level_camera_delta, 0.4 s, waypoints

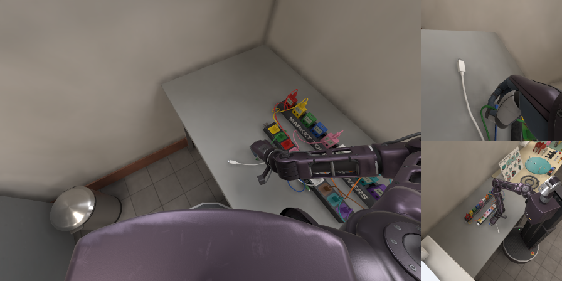R 177 615 249, 13 98 13, -50 -5 87, 0, tips 14 35 91, 16 43 92, 5 37 60, -8 34 53, -18 33 48. Base. Head 0 63. Camera 1433, 0 89 45, 100 0 0

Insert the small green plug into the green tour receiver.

R466495559500500500500t502510494i502491494m500500495r500500498l500500497 B500500500 E501500
